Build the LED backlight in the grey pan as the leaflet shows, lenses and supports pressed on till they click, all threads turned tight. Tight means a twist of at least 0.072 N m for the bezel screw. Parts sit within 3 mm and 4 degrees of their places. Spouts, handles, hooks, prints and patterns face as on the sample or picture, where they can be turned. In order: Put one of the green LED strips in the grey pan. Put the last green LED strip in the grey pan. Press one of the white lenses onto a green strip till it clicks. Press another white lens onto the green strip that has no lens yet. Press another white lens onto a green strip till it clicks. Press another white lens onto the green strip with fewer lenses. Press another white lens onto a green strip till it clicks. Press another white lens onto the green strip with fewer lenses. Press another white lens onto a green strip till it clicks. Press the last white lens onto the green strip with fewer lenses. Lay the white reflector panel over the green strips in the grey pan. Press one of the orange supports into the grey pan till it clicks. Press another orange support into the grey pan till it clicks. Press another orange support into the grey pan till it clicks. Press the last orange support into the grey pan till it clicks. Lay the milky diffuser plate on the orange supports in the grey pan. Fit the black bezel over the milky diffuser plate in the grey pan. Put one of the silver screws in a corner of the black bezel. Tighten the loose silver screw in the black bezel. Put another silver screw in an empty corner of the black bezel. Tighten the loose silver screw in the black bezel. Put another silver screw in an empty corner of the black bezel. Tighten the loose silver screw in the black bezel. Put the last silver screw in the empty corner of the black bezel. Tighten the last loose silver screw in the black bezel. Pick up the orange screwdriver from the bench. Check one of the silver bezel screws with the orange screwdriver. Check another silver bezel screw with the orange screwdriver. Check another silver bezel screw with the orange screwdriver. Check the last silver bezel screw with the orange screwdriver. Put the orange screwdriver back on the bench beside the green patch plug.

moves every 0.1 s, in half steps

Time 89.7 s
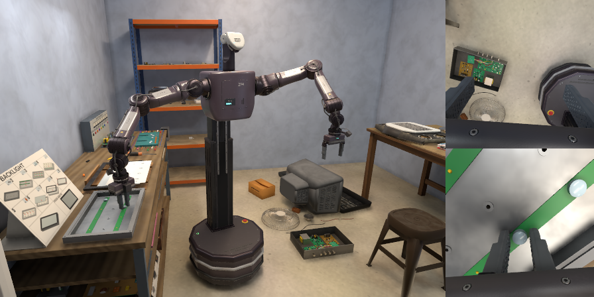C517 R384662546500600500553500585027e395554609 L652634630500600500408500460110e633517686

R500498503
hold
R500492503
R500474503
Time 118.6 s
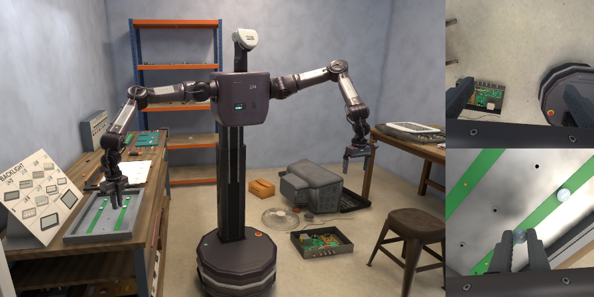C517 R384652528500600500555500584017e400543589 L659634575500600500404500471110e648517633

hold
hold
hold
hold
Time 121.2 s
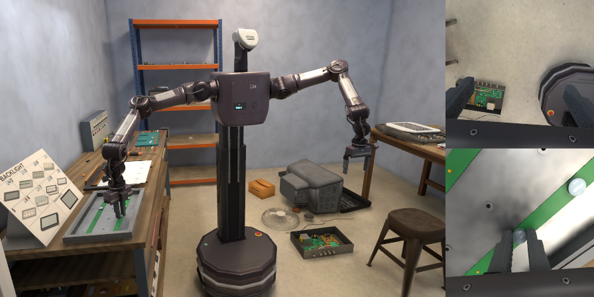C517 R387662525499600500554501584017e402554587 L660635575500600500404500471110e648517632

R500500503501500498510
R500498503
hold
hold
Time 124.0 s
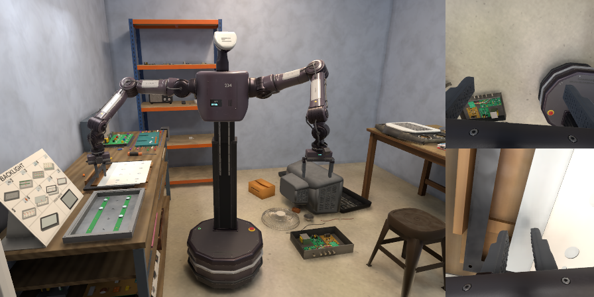C517 R328653625500600500590500543027e368537665 L603634561500600500400500509110e617517620

B449481423
B447481421
B446481419
B446480419
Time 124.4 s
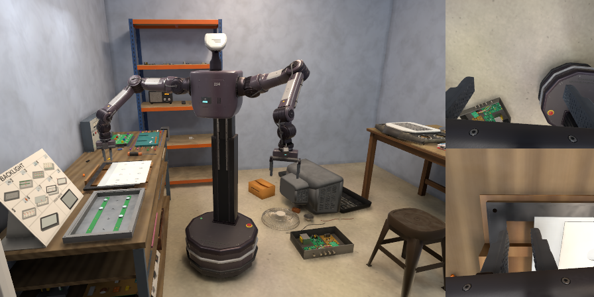C517 R314653694500600500598500519027e363537721 L566634564500600500406500533110e594517617

B447480420
B448481422
B450481424
B452482428
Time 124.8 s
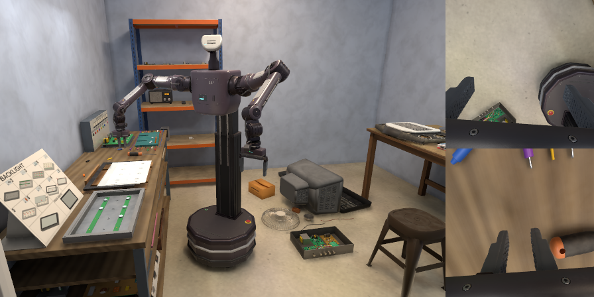C517 R317653761500600499600500495027e371537777 L531634576500600500416500554110e570517621

B454483432
B458484436
B463485442
B467487449
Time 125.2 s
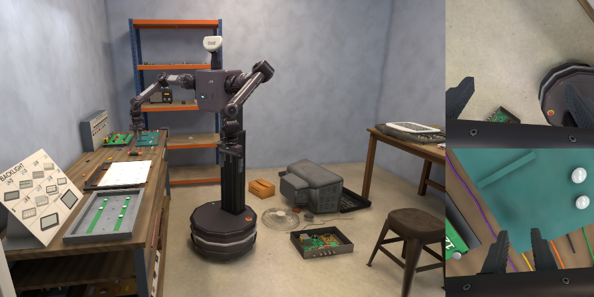C517 R331653813500600499597500477027e388537820 L506634590500600500428500569110e552517627

B471488457
B476490464
B481492471
B487494479
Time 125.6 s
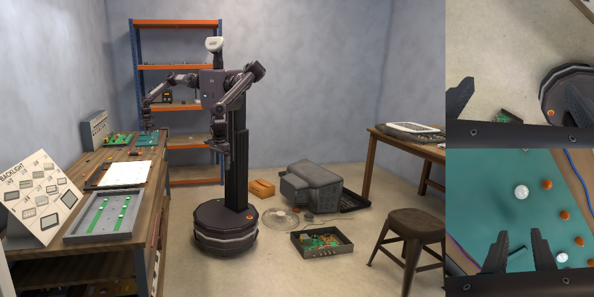C517 R343653840500600499594500467027e402537843 L493634601500600500435500576110e542517633

B493497488
hold
hold
hold
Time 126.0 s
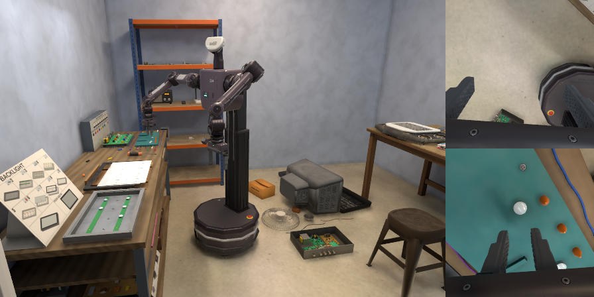C517 R345653842500600500594500465027e405537847 L492635601500600500436500577110e540517634

hold
hold
hold
hold
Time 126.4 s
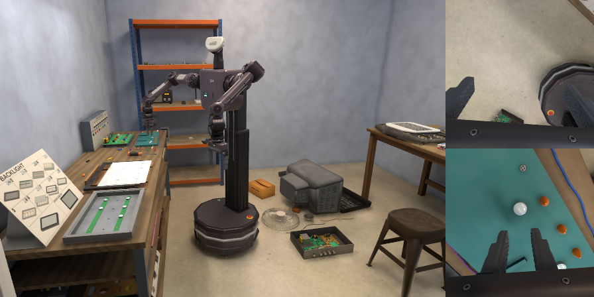C517 R345653843500600500594500465027e405537847 L492634602500600500436500577110e541517634

hold
R505498506500496500500
R510498514500490500500
R513496519500484500500
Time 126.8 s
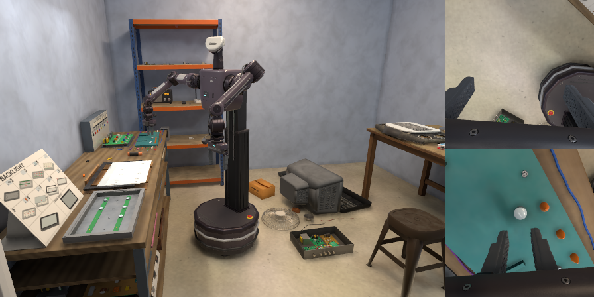C517 R346653845500600500595500470027e405536847 L492634601500600500436500577110e541517634

R514498522500482500500
R513502519500486500500
R508504513
R505502506502498501500
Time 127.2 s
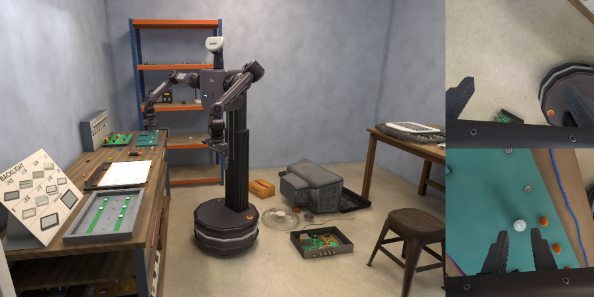C517 R348654848500600500598500478027e405534847 L492634601500600500436500577110e541517634

hold
hold
R503514502
R502528504
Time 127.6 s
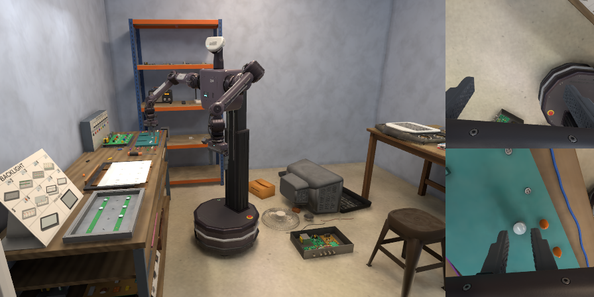C517 R348656849500600500598500479027e405535847 L492634601500600500436500577110e541517634

R502530504
R503524502498500499500
R504514501
hold
